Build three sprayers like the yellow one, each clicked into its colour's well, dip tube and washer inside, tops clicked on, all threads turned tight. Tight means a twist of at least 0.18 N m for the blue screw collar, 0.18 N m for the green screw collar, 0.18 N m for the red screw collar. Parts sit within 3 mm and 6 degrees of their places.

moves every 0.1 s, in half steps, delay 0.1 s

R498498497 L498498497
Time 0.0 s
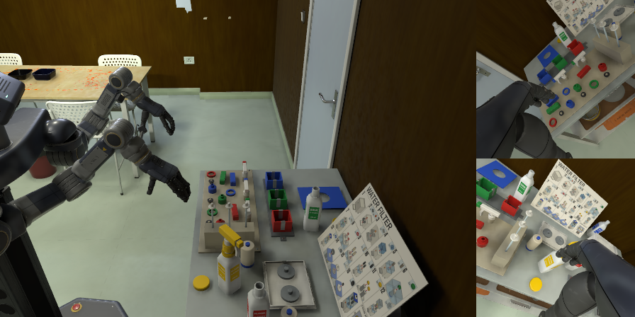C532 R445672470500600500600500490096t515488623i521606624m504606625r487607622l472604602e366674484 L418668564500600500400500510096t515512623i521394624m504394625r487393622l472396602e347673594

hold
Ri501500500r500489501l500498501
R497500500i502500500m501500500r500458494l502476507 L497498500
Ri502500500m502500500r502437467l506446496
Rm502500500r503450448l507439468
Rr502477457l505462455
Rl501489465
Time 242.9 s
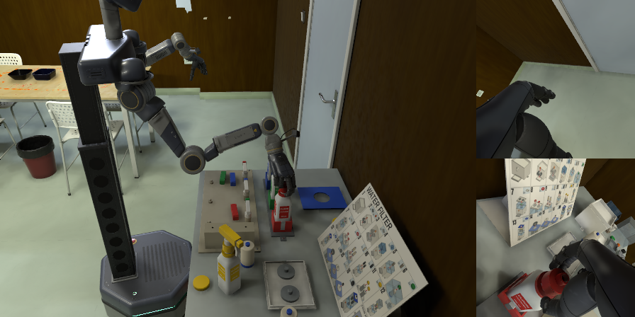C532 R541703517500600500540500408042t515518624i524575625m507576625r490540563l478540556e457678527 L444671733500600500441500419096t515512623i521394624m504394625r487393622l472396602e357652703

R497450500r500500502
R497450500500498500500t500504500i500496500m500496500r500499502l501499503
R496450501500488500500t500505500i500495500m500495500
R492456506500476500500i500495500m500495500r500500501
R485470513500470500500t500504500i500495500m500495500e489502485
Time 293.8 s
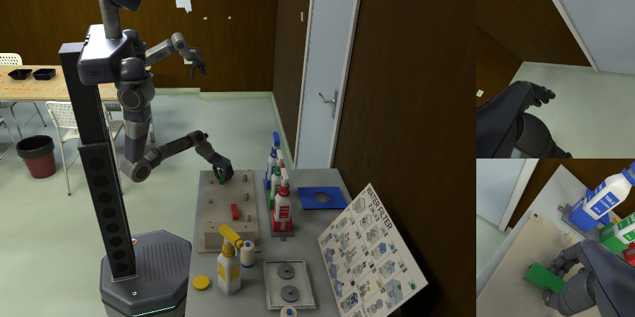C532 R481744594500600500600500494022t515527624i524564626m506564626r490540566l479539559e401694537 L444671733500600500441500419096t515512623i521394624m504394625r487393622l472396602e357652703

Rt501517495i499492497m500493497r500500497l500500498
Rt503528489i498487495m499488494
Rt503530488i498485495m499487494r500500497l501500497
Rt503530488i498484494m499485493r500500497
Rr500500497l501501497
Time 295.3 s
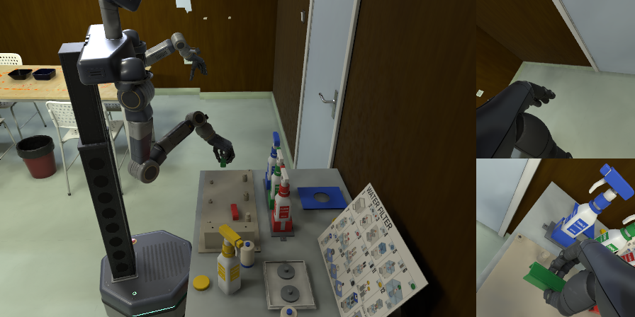C532 R483717592500600500600500497018t515530624i524563625m506563625r490540557l479541552e409694536 L444671733500600500441500419096t515512623i521394624m504394625r487393622l472396602e357652703

R554424456500498500500e583492482
R564434451500496500500t504530488r500502499e582488477
R571444444e575484478
R573450444500496500500
R575452443
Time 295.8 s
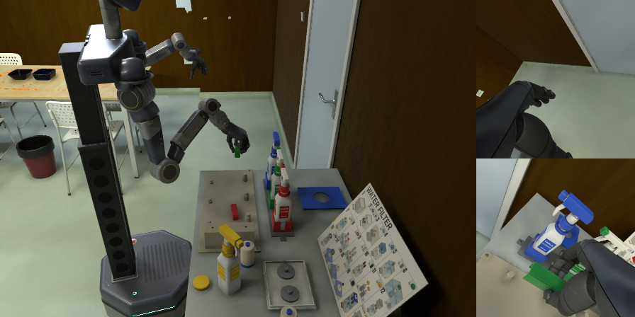C532 R500699580500600500600500500018t515530624i524563625m506563625r490543556l478542551e429692531 L444671733500600500441500419096t515512623i521394624m504394625r487393622l472396602e357652703

R574452442502498499500
R574452442502498499500
R575452443500496500500
R577452442
R574452442502498499500
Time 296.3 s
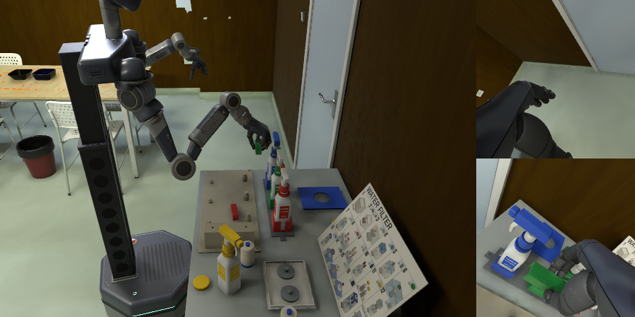C532 R522686565500600500600500503018t515530624i524563625m506563625r490543556l478542551e447684525 L444671733500600500441500419096t515512623i521394624m504394625r487393622l472396602e357652703

R567454446500498497500e549458472
R561462451499498498500
R549480459
R538498467502498499500
R523516481
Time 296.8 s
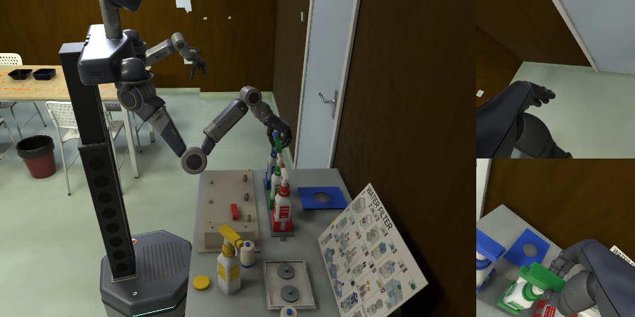C532 R539677552500600500600500505018t515530624i524563625m506563625r490543556l478542551e460674519 L444671733500600500441500419096t515512623i521394624m504394625r487393622l472396602e357652702

R509526491
R500520497
hold
hold
hold
hold
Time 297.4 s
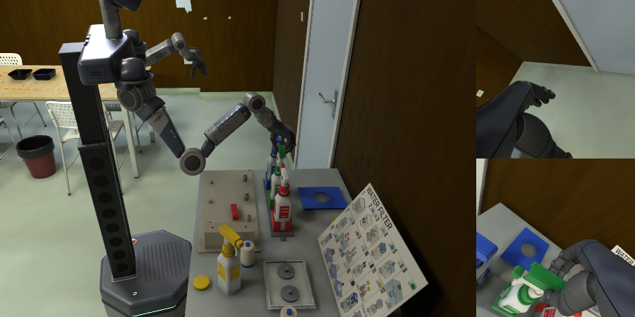C532 R541681551500600501600500505018t515530624i524563625m506563625r490543556l478542551e458675519 L444671733500600500441500419096t515512623i521394624m504394625r487393622l472396602e357652702

hold
R497498500
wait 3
R496502498500498500500
R496506498499498498500
R497504500499498498500
R499504498
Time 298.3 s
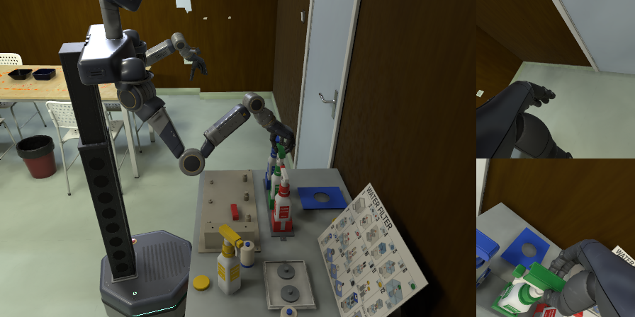C532 R541682551501600500600499506018t515530624i524563625m506563625r490543556l478542551e458675519 L444671733500600500441500419096t515512623i521394624m504394625r487393622l472396602e357652702

R499512498
R498522497
R498516497
hold
hold
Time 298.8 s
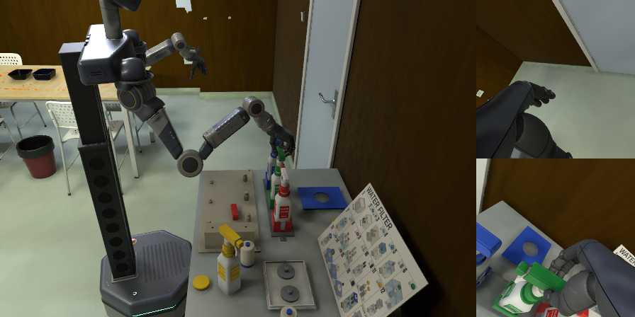C532 R541685551501600500600499507018t515530624i524563625m506563625r490543556l478542551e456677519 L444671733500600500441500419096t515512623i521394624m504394625r487393622l472396602e357652702

R497512500
R496526498
R496532498
R494530499
R496532498
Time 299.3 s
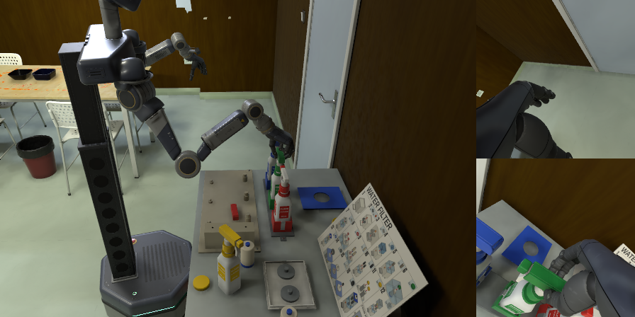C532 R541688551502600500600498507018t515530624i524563625m506563625r490543556l478542551e454678520 L443671733500600500441500419096t515512623i521394624m504394625r487393622l472396602e357652702

Rt502522492i498488496m500489496
R497520500501500504500t501508498i499496499m500496499
R499510498t500499500i500501500m500501500
R499500498t500498500i500502500m500502500
R499492498t500497500i500503500m500503500
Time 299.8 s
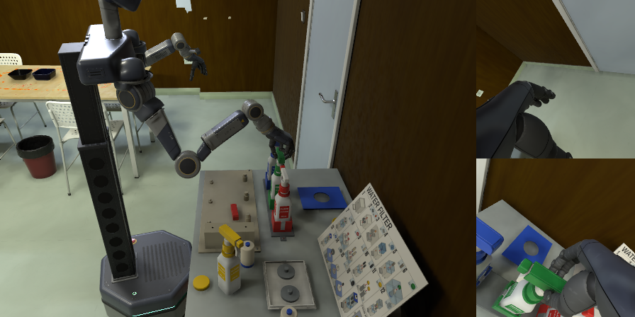C532 R541688551501600500600499507021t515528624i523564625m506564625r490543556l478542551e454678520 L444671733500600500441500419096t515512623i521394624m504394625r487393622l472396602e357652703

Rt500497500i500504500m500504500
R496492498t501497500
hold
Rt500499500i500501500r500498503l500499504
R499496498r500498506l500499503
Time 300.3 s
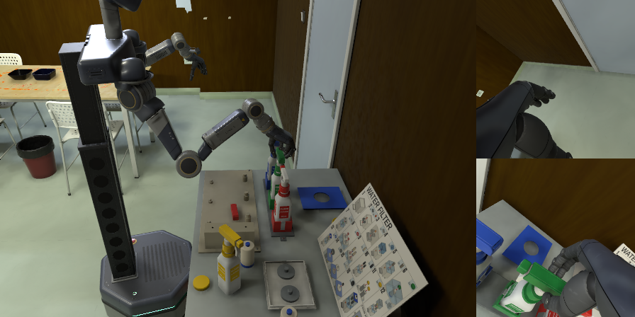C532 R540687551501600500600499507029t515524624i523568625m506568625r490543556l478542551e455678520 L443671733500600500441500419096t515512623i521394624m504394625r487393622l472396602e357652703

R499476498m500501500r500499504l501498506
R496456498r500500502
R485454493500498503500r500500502l500500503
R471464487499496506500l500500502e509486486
R446490477500496507500r500500502l500500502e483508483
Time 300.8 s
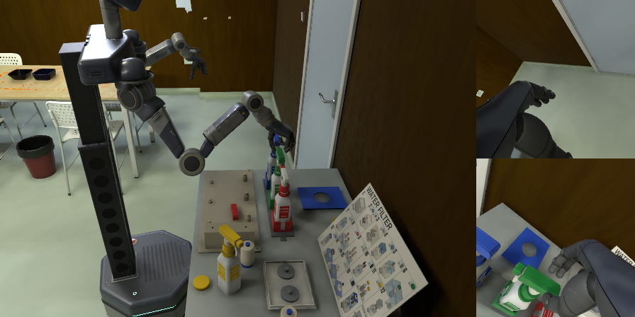C532 R539679550500600500600500508030t515524624i523569625m506569625r490541562l479540558e458675519 L444671733500600500441500419096t515512623i521394624m504394625r487393622l472396602e357652703

R428518468500498507500r500500502e453532487
R413534465500496507500r500500502e432544495
R407538461497496507500r500500502e422546502
R406542462499496508500e415544509
R407546464499496508500e411542520
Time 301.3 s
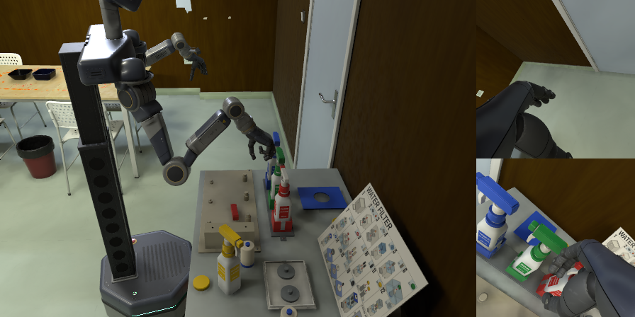C532 R517685541494600499599506511030t515524624i523569625m506569625r490541565l479539559e444683517 L444671733500600500441500419096t515512623i521394624m504394625r487393622l472396602e357652703

R415558465499496508500
R426572470499496508500
R444586477
R461596484
R479604491
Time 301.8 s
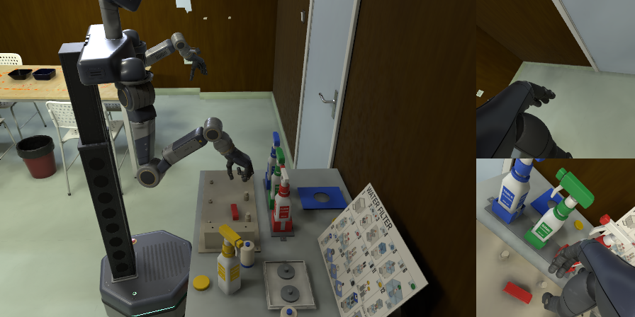C532 R498705534489599499598512514030t515524624i523569625m506569625r490541565l479539559e418694529 L444671733500600500441500419096t515512623i521394624m504394625r487393622l472396602e357652703

R491606494
R496600495
R498588497500500500500
R499568498
R499548498
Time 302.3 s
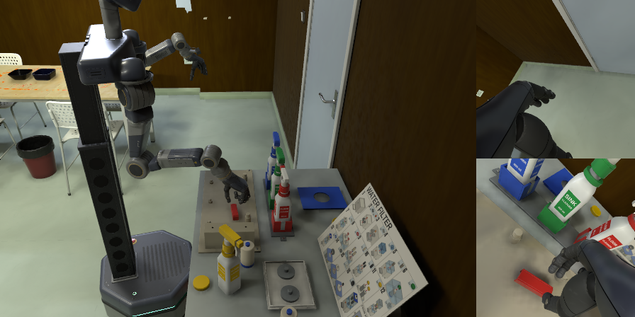C532 R496731533488599498598512514030t515524624i523569625m506569625r490541565l479539559e404694544 L444671733500600500441500419096t515512623i521394624m504394625r487393622l472396602e357652703

R499526498
hold
hold
hold
R499510498
R497524500
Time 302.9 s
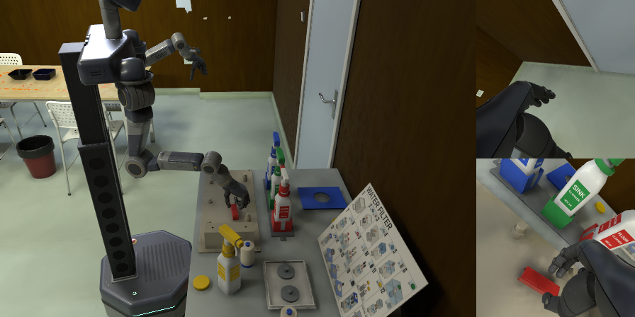C532 R496736533488599498598512514030t515524624i523569625m506569625r490541565l479539559e403694545 L444671733500600500441500419096t515512623i521394624m504394625r487393622l472396602e357652703

R497530500
R499532498t500503500i500496500m500497500
R499526498t500504500i500495500m500496500
R499518498i500495500m500496500
Rt500503500i500495500m500496500
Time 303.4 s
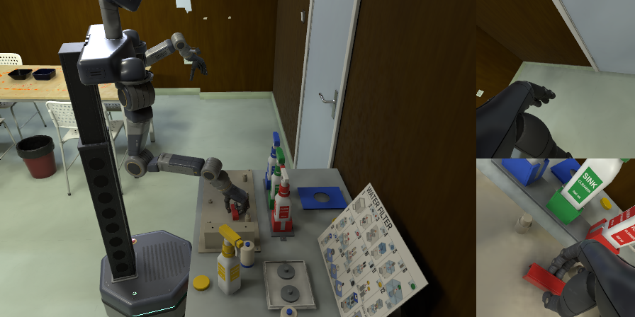C532 R496743533488599498598512514025t515526624i523566625m506567625r490541565l479539559e402694546 L444671733500600500441500419096t515512623i521394624m504394625r487393622l472396602e357652703

Rt500498500i501500500m500496500
Ri500501500m500496500
Rt501505499i500497499m500499499
Rt502519495i498490497m500495497r500500498l500500498
Rt503529490i498485495m500490495r500500497
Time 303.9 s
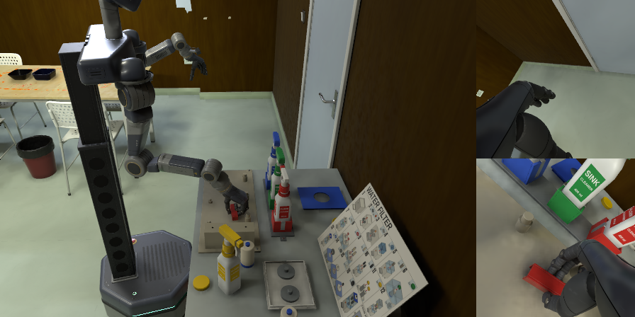C532 R496744533488599498598512514023t515525624i524564625m506563625r490541565l479539559e402694546 L444671733500600500441500419096t515512623i521394624m504394625r487393622l472396602e357652703

Rt503530489i498484494m499487494l501500497
Rr500500497
R499498498i497484494r500500497l501501498
R499480498l500500498
R499458498r500500497l500500498
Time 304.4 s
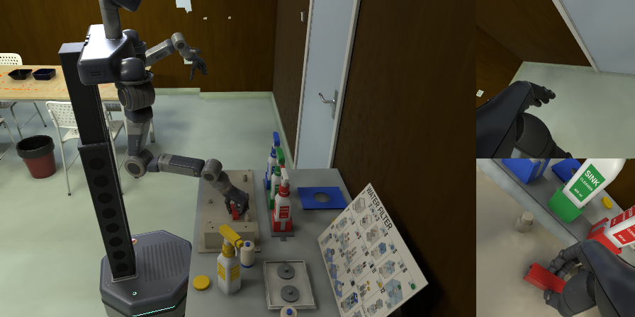C532 R496744533488599498598512514018t515529624i524563625m505563624r490541561l479540556e402694546 L444671733500600500441500419096t515512623i521394624m504394625r487393622l472396602e357652703

R498430497500502500500
R498406497r500501497l500501498
R500394497500502500500
R505392496
R517392493503502500500r499501499l500501498
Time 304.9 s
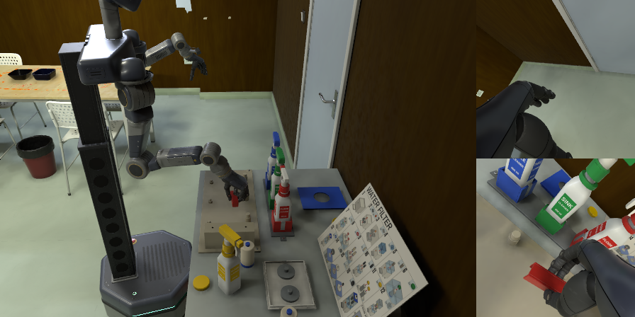C532 R496724533489599498599512512018t515529624i524563625m505563624r491541557l479541553e405694542 L444671733500600500441500419096t515512623i521394624m504394625r487393622l472396602e357652703

R531396488503502500500e579494411
R548404480500502500500e592480399
R562416473500502500500
R575428470
R584436469502502499500
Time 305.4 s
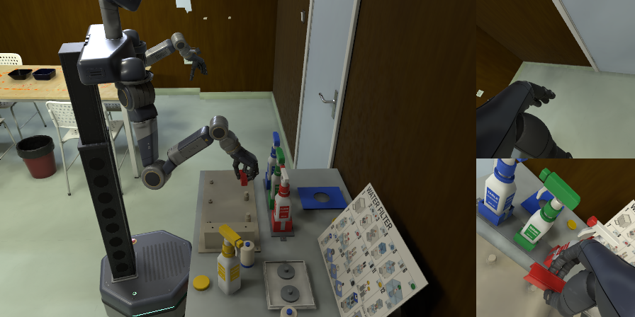C532 R506697529489599498599512511018t515530624i524563625m505563624r490542557l478541551e427690520 L444671733500600500441500419096t515512623i521394624m504394625r487393622l472396602e357652703

R588440468
R590442467500502497500
R585446468
R575452470499502498500
R561470475
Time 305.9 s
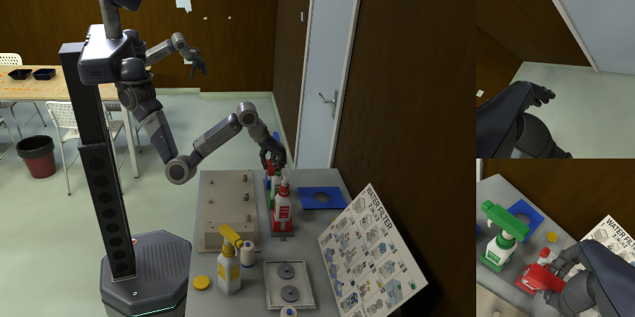C532 R530681521489599499599511509018t515530624i524563625m505563624r490542557l478541551e451675508 L444671733500600500441500419096t515512623i521394624m504394625r487393622l472396602e357652702

R549490482500502497500
R528512487
R511526495
R500522497
R499508498
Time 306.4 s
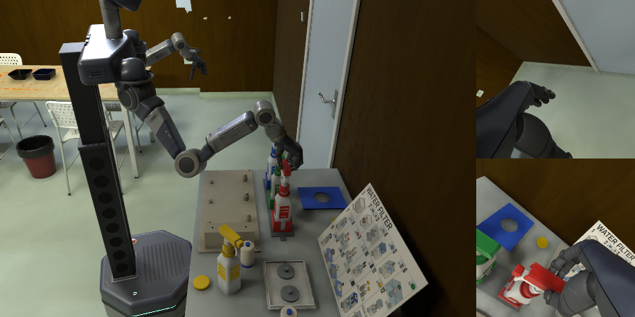C532 R542680517489599500599511508018t515530624i524563625m505563624r490542556l478541551e458669507 L444671733500600500441500419096t515512623i521394624m504394625r487393622l472396602e357652702

hold
hold
R497502500502500496500t502527490i498483494r500501499
R496504498503498493500
R496502498
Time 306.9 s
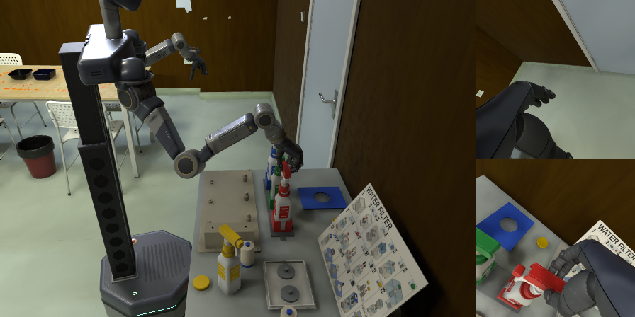C532 R542681517491600500599509508018t515529624i524563625m505563624r490542556l478541551e457670507 L444671733500600500441500419096t515512623i521394624m504394625r487393622l472396602e357652702

R497502500
R498512501
R497522500t504528489
R497516500
R497516500501500502500
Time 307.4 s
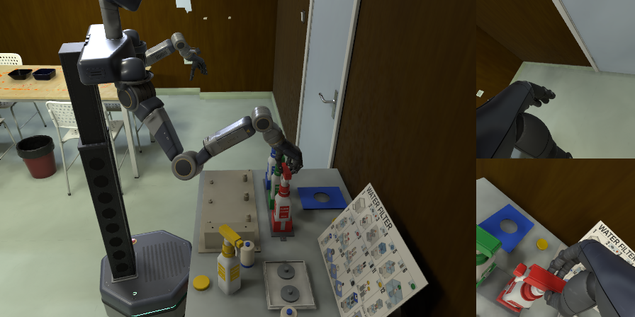C532 R542683517493600500599507509018t513529624i525562625m505563624r490543556l478542551e455672508 L444671733500600500441500419096t515512623i521394624m504394625r487393622l472396602e357652702

hold
hold
R499506498e498498494
R497498500
R499490498t506528489m500488495
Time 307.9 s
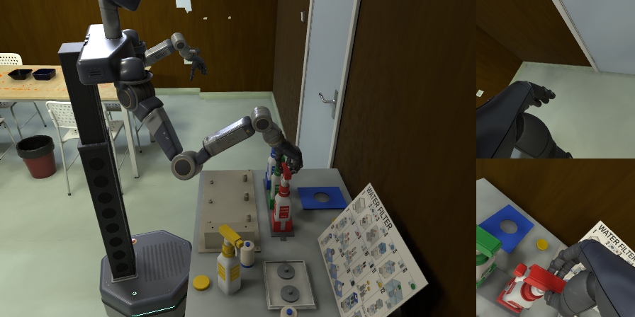C532 R542683517493600501599507509018t513529624i525561625m505563624r490543556l478542551e456671507 L444671733500600500441500419096t515512623i521394624m504394625r487393622l472396602e357652703

R498486497
R496488498
hold
hold
hold
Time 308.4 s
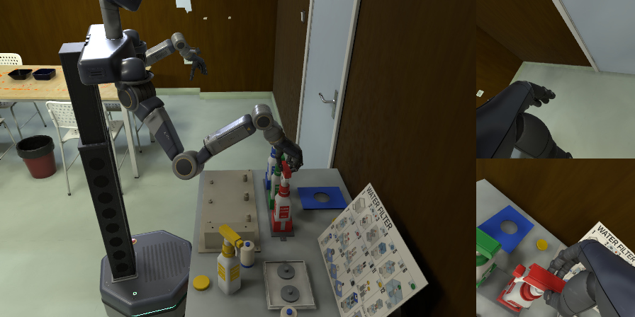C532 R542681517492600501599507509018t515529624i525562625m506563624r490543556l478542551e456670507 L444671733500600500441500419096t515512623i521394624m504394625r487393622l472396602e357652702

R499502498500504497500
R496502498499508496500
R496502498499506496500
R497502500
R497512500
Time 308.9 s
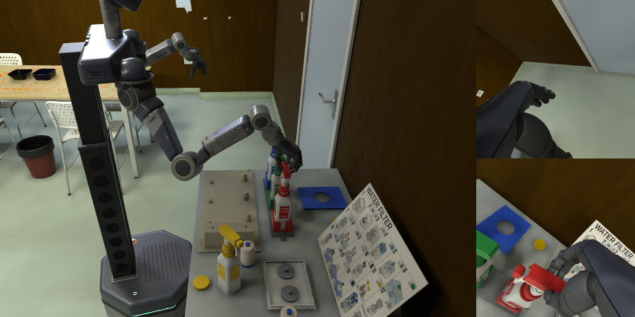C532 R542681517495600501600505505018t515529624i525562625m506563624r490543556l478542551e455672507 L444671733500600500441500419096t515512623i521394624m504394625r487393622l472396602e357652702

R499522498
R499516498
hold
hold
R497514500
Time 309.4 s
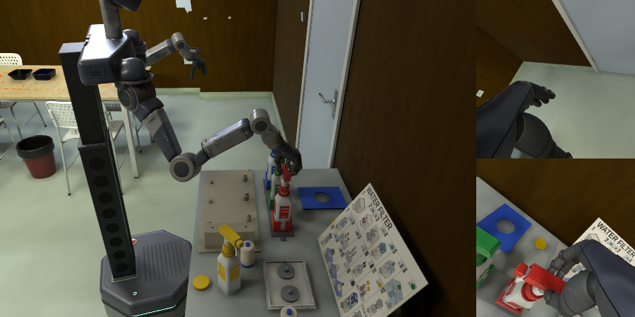C532 R542685517495600501600505505018t515529624i525562625m506563624r490543556l478542551e454673508 L444671733500600500441500419096t515512623i521394624m504394625r487393622l472396602e357652702

R496528501i496483493m500488495
R494532499
R494528499
R494530499
Rt504521494i498487496m499491497
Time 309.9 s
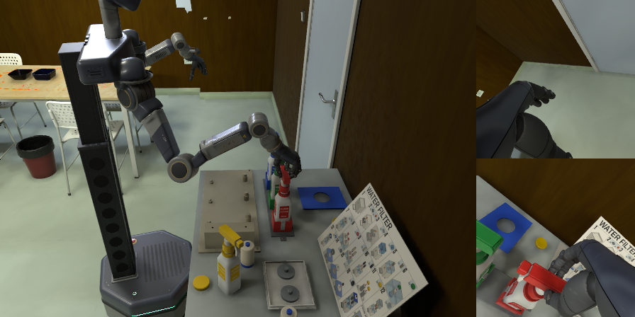C532 R542688517497600501600503505018t515530623i523562625m507563624r490543556l478542551e452675509 L443671733500600500441500419096t515512623i521394624m504394625r487393622l472396602e357652702

R497518500t501507499i499495499m500497499
R499508498t500499500i500501500m500501500
R499498498t500498500i500502500m500502500
R499490498t500498500i500504500m500503500
R496488498t500497500m500503500
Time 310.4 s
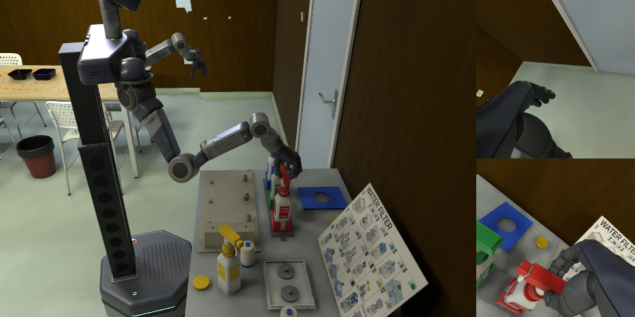C532 R542688517495600501600505505022t514527624i523564625m507565624r490543556l478542551e452675509 L444671733500600500441500419096t515512623i521394624m504394625r487393622l472396602e357652703

hold
R497496500500502500500t501499500i500502500r500499501l500499501
Ri500502500m500501500r500499502l501498503
Ri500502500m500502501r500498506l501498505
R499496498t500495501i500506500m500506501r500499504
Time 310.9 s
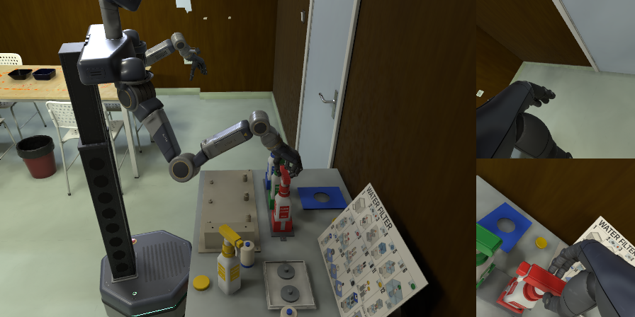C532 R542686517495600501600505504028t515525624i523568625m507568624r490542557l478540552e453674509 L444671733500600500441500419096t515512623i521394624m504394625r487393622l472396602e357652702

R498474497t500487501i500514500m500514501
R496450498t500486500i500515500m500514500r500498503l500500502
R490430500r500498503
R480420502t500495500r500499503l500500502e523468481
R454430508l500500502e507484483
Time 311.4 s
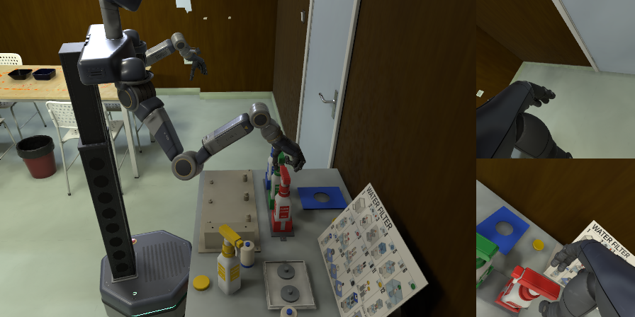C532 R541677517495600501600505504057t515511624i523583625m507583625r490539563l478539557e456671507 L444671733500600500441500419096t515512623i521394624m504394625r487393622l472396602e357652702

R428450513r500501501e487504489
R409470514r500501501l501500502
R403480516r500501501
R412486515
R427490511
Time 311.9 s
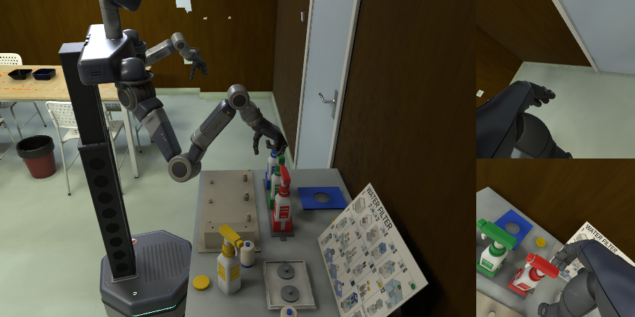C532 R522664521496600500600504504060t515509625i523584625m507584625r490540565l479539560e453672505 L444671733500600500441500419096t515512623i521394624m504394625r487393622l472396602e357652702

R449494508
R466498505
R484498502
hold
hold
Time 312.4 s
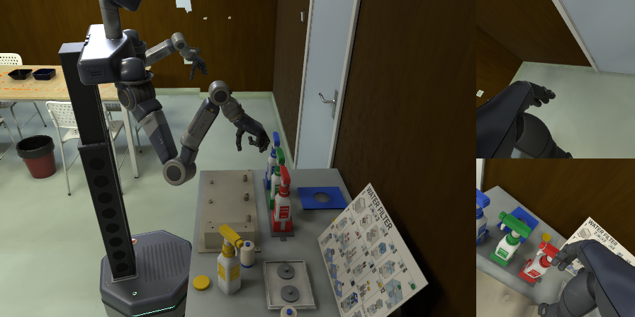C532 R510663523495600501600505504060t515509625i523584625m507584625r490540566l479539560e449675505 L444671733500600500441500419096t515512623i521394624m504394625r487393622l472396602e357652703

hold
hold
hold
hold
hold
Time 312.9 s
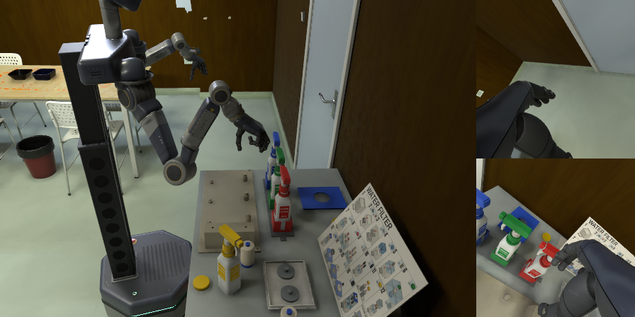C532 R510663523495600501600505505060t515509625i523584625m507584625r490540566l479539560e449675505 L444671733500600500441500419096t515512623i521394624m504394625r487393622l472396602e357652703

hold
hold
hold
hold
hold
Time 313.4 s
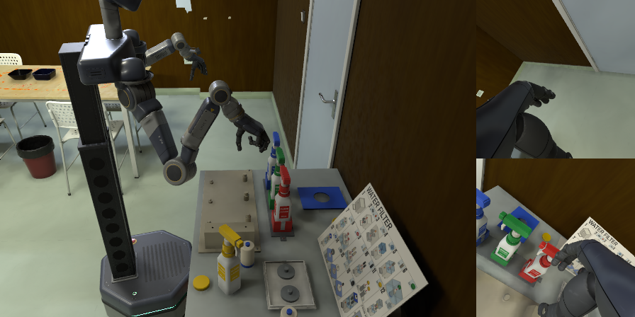C532 R510663523495600501600505505060t515509625i523584625m507584625r490540566l479539560e449675505 L444671733500600500441500419096t515512623i521394624m504394625r487393622l472396602e357652702

done
